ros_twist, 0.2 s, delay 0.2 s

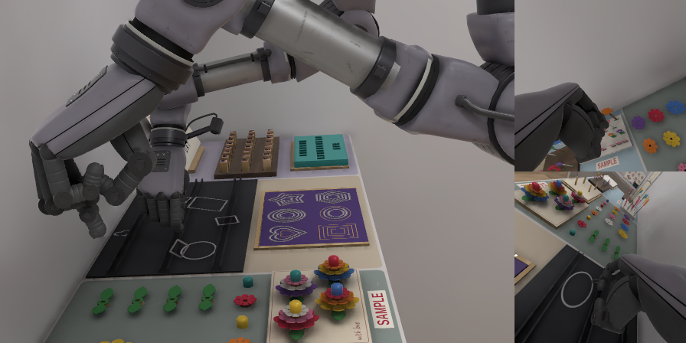R 339 -322 41, -2 -14 -99, 25 96 -14, 5, tips 15 32 108, 22 61 110, 5 43 74, -11 40 66, -27 38 59. L 393 281 283, 0 0 -100, -100 0 0, 0, tips 21 -44 80, 20 -47 125, 5 -44 74, -11 -40 66, -27 -37 59. Base. Camera 315 870 500, -9 -95 -30, -99 12 -7

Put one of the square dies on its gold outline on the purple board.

right_twist: {linear: {x: -0.014, y: 0.055, z: -0.004}, angular: {x: 0.19, y: 0.00, z: 0.16}}
right_gripper: {position: 0.005}
right_thumb: {thumb_x: 0.000, thumb_y: 0.000, thumb_z: 0.000}
right_index: {index_x: 0.000, index_y: 0.000, index_z: 0.000}
right_middle: {middle_x: 0.000, middle_y: 0.000, middle_z: 0.000}
right_ring: {ring_x: 0.000, ring_y: 0.000, ring_z: 0.000}
right_little: {little_x: 0.000, little_y: 0.000, little_z: 0.000}
left_twist: {linear: {x: 0.000, y: 0.000, z: 0.000}, angular: {x: 0.00, y: 0.00, z: 0.00}}
left_gripper: {position: 0.000}
left_thumb: {thumb_x: 0.000, thumb_y: 0.000, thumb_z: 0.000}
left_index: {index_x: 0.000, index_y: 0.000, index_z: 0.000}
left_middle: {middle_x: 0.000, middle_y: 0.000, middle_z: 0.000}
left_ring: {ring_x: 0.000, ring_y: 0.000, ring_z: 0.000}
left_little: {little_x: 0.000, little_y: 0.000, little_z: 0.000}
cmd_vel: {linear: {x: 0.000, y: 0.000}, angular: {z: 0.00}}
